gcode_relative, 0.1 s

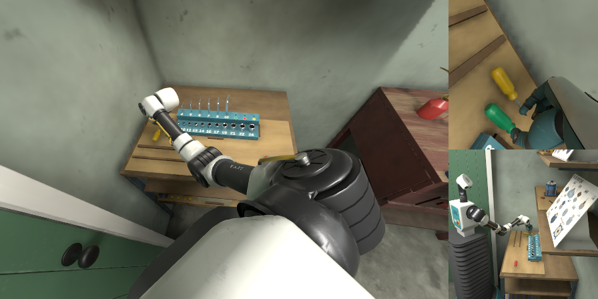R 652 -217 65, 18 -35 -92, 70 70 -13, 12, tips 15 28 124, 15 66 125, 7 44 74, -10 40 66, -21 40 59. Base. Head -43 55. Camera 46 -52 658, 42 -38 -82, -68 -74 0

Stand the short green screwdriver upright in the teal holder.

G91 G1 X-0.2 Y0.2 Z-0.3 A0.0 B0.0 C0.0 S12.3
